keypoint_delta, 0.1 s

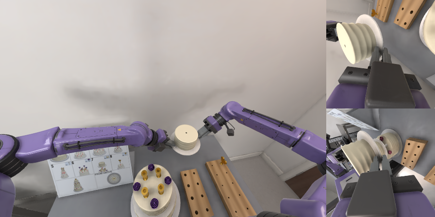R 184 483 355, -72 65 -24, 62 76 20, 12. L 39 483 305, 66 71 22, -68 70 -23, 12. Base. Camera 829, 0 63 77, 100 0 0

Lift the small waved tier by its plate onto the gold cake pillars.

R497499498501502501495495499 L500499499505494503499500501 B448500508
